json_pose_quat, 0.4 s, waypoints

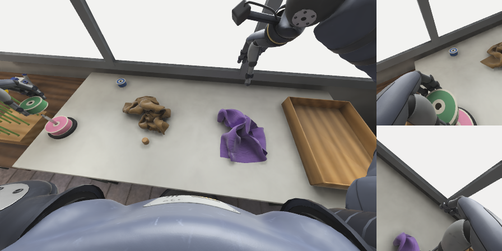R 502 -159 282, 0 0 -100, 100 0 0, 96, tips 15 -12 123, 21 106 124, 4 106 125, -13 107 122, -28 104 102. L 428 642 153, -3 -35 -94, -100 10 0, 69, tips 15 4 125, 21 -79 125, 4 -81 125, -12 -76 121, -28 -77 109. Base. Head 3 58. Camera 119 4 535, 53 3 -85, 6 -100 0
{"right": {"position": [0.502, -0.159, 0.282], "rotation": [0.000, -0.707, -0.707, 0.000], "gripper": 0.096, "thumb": [0.015, -0.012, 0.123], "index": [0.021, 0.106, 0.124], "middle": [0.004, 0.106, 0.125], "ring": [-0.013, 0.107, 0.122], "little": [-0.028, 0.104, 0.102]}, "left": {"position": [0.428, 0.642, 0.153], "rotation": [0.132, 0.662, -0.728, 0.119], "gripper": 0.069, "thumb": [0.015, 0.004, 0.125], "index": [0.021, -0.079, 0.125], "middle": [0.004, -0.081, 0.125], "ring": [-0.012, -0.076, 0.121], "little": [-0.028, -0.077, 0.109]}, "base": [0.000, 0.000, 0.000], "head": [0.058, 1.013]}

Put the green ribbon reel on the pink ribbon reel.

{"left": {"position": [0.419, 0.688, 0.153], "rotation": [0.128, 0.670, -0.722, 0.117], "gripper": 0.054, "thumb": [0.015, -0.025, 0.127], "index": [0.020, -0.062, 0.121], "middle": [0.004, -0.071, 0.123], "ring": [-0.012, -0.072, 0.121], "little": [-0.028, -0.078, 0.109]}}
